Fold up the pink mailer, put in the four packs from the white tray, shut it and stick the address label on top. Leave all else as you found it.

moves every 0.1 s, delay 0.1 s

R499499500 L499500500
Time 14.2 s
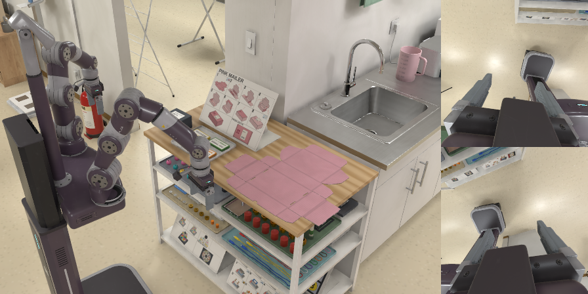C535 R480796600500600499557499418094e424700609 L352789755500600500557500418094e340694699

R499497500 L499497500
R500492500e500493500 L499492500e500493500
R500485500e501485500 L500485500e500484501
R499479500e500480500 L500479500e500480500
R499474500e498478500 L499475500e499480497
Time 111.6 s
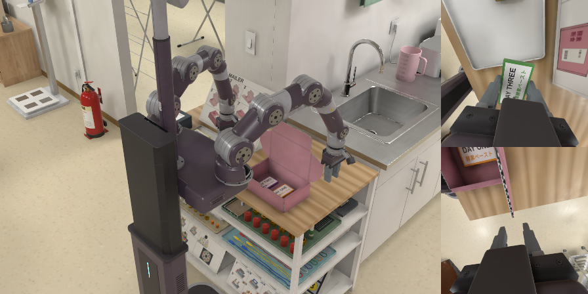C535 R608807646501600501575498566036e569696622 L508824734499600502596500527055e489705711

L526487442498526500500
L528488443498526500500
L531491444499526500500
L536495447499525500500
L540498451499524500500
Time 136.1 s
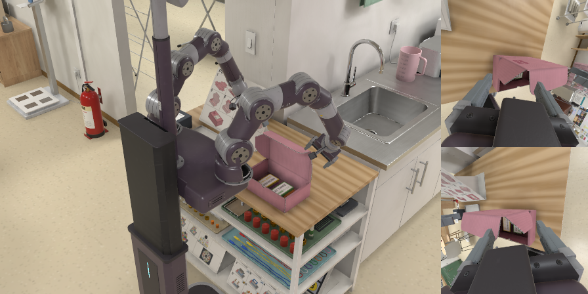C535 R593787656481580557570552451092e564687607 L539788713546583469552446434092e486684701

R498500501 L499499501
hold
hold
hold
R494501510501500501500 L510501493499500499500
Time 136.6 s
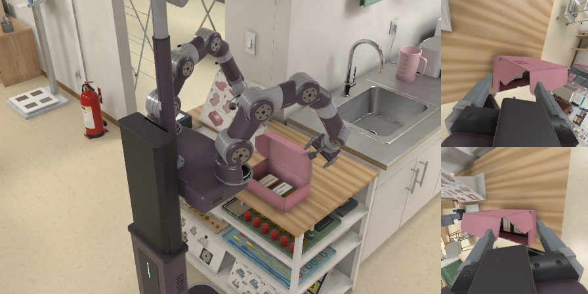C535 R593787656481580557570552451092e564687607 L539788713546583469552446434092e486684701

R489504520503500502500 L520504487497501497500
R487509520504499504500 L520510484496501496500
R486512517505498504500 L517514484495501496500
R486509512504499503500 L512509485496501496500
R487503508502499502500 L507502486498500497500
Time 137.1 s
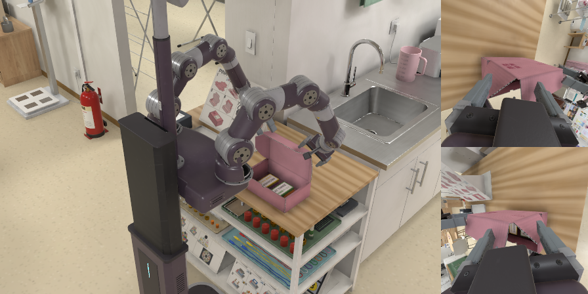C535 R586792666475575562567559455092e564692612 L550793705550578462548439437092e492691700

R487499509 L507499488
R490498512501500500500 L510499490
R494499514 L513499494
R498500515 L514499497
R499502511 L510500498
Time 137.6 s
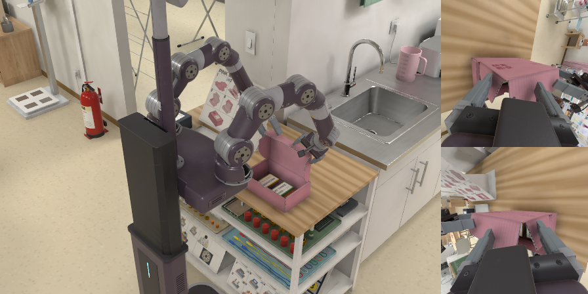C535 R583792672475574562567560456092e563693616 L556793702550578462548438437093e495693698

R498503506 L505501498
R495503500 L499502495
R490504496 L494503491
R484506490 L488506485
R479508486 L484508481
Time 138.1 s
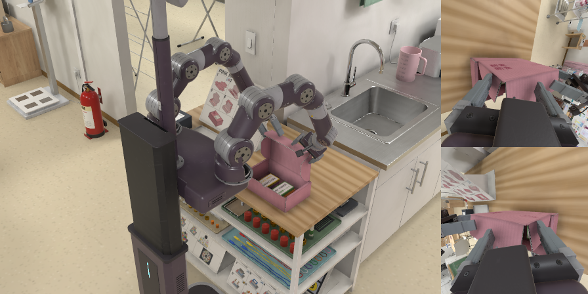C535 R579794670476575562568559455092e561693616 L553794699550578464548439437093e495692696

R479509486 L484509481498501499500
R481510487 L485509482
R481512488 L485511482
R481514488 L485513482
R480516488 L485516482
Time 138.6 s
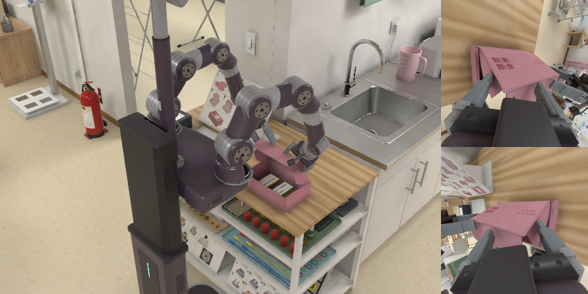C535 R571800663476575562568559455093e560694613 L545799692550578463548439437093e493692694

R481518488 L486519483
R483520490 L488521485
R486520492 L491520487
R491512497 L495512491
R495504500
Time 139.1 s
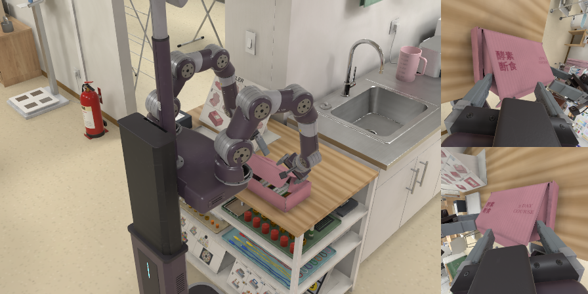C535 R566809657476575562567559455093e561700611 L540809686550578463548439437093e493699694

hold
hold
R496503505487501501500
R496506508473504501500
R496507509469504500500
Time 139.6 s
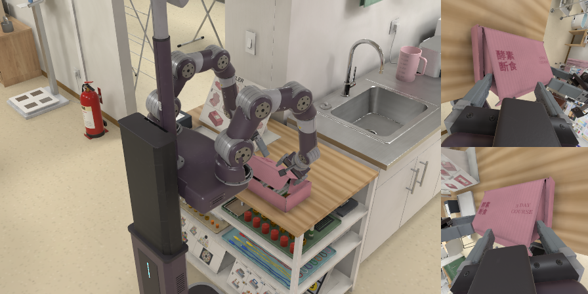C535 R565810658478586546566548441093e558696618 L540809686550578463548439437093e493699693

R499508507471502500500 L500499499498501500500
R513506502482500501500 L495496505499501506500
R525504496492499502500 L488491511501500513477
R518505493 L480488515509499520500
R504507493 L475487517516499524460
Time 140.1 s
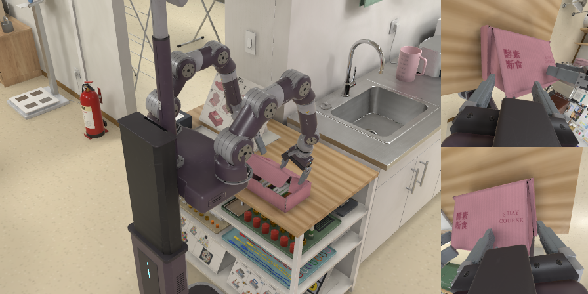C535 R572814659478596518564528429092e562696629 L535806690535588467559453434070e494691693

R497506495500500499500 L473492517518500521464
R497504498 L473499515517500517500
R498503499 L474503512516500515479
L476509500513500511500
R499502499 L476516486509500508500
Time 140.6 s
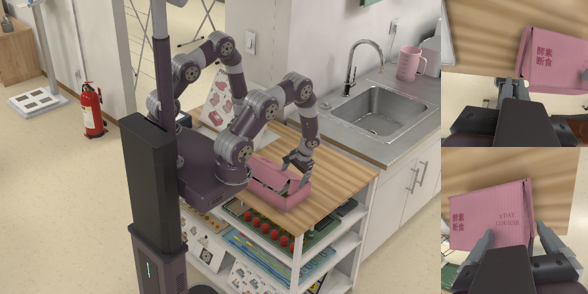C535 R572816658479596518564528429092e562697629 L521806696505600495568493427013e500683687

L475520476506500505494
R498501499 L476523466
L480525459501500501495
L492524456
L507521457
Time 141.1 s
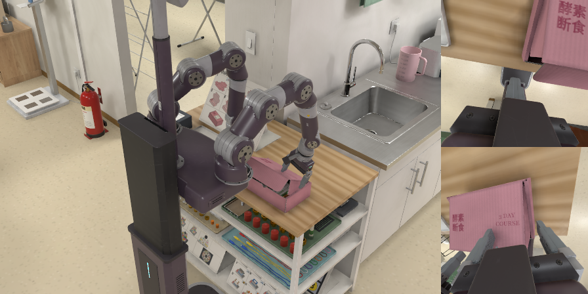C535 R571816658479596518564528429092e562698629 L512819677500600501568501427000e510693675

L522516458
L534512462
L543509470
L544507480
L534502496
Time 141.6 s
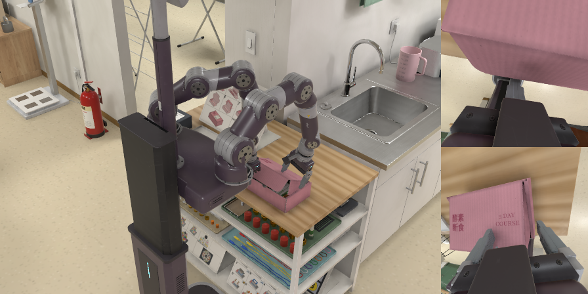C535 R572816658479596518564528429092e562698630 L532827659499600501568501427000e518701658

L520499508
L515498512
L516497513
L516497514
L513497512
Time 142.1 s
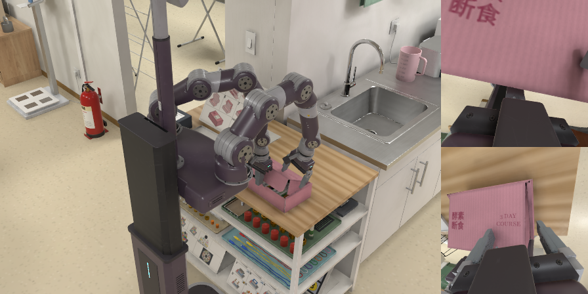C535 R572816658479596519564528428092e562697629 L539827665499600500568501427000e519703662

L507498507
L501498502500500499500
hold
hold
R497501496499502500500 L499499501500502500500
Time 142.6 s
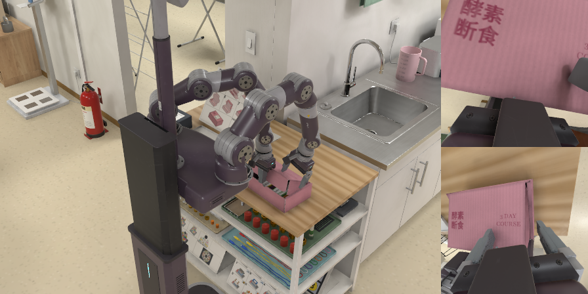C535 R572816658479596518564528428092e562697629 L541827666500600500568500427000e519703663

R495503494499504500500 L499499501500504500500
R495506495 L497499499500503500500
R496508497500501499500 L495499497
R496511497 L491499494
R497513497 L488498491
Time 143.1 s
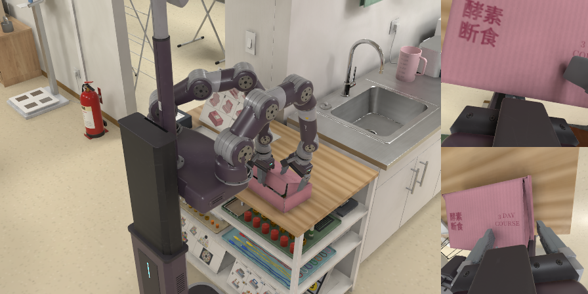C535 R570820656479596519561528426092e563700629 L539826665499600500565500424000e519703662

R497516498 L485490488
R498518499 L481482490500502500510
R499518500 L478483509500512500508
R500517501 L476487530500521500504
R501514502 L474489540500525500500
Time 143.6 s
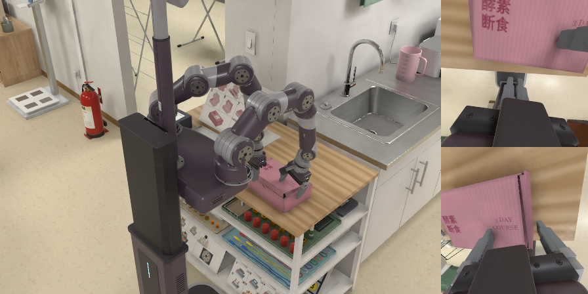C535 R569830655479596519561528426092e565709630 L529820667500600500552500414013e515694665

R501509502 L474489541500526500506
R500504501 L475489540500526501500
R499499499500499499500 L475488540500527501507
R502484498500492498500 L476488540500527501500
R505471496500484497494 L476488541500526501506
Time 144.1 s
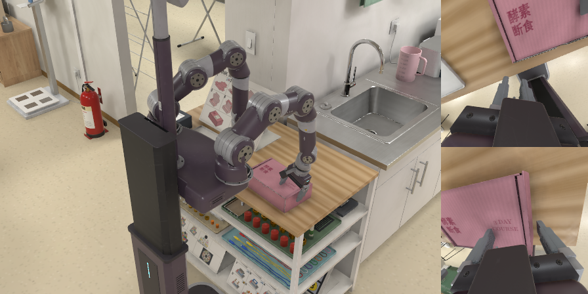C535 R571829655479596518565528429092e565709630 L515814689500600500504500400026e506688684

R509474495500477495500 L476488542500526501500
R511483493500472494495 L476487542500526501507
R511489492500469494500 L477487541500526500500
R512490493500469494496 L478488541500526500506
R512491493499469494500 L477487543499526501500
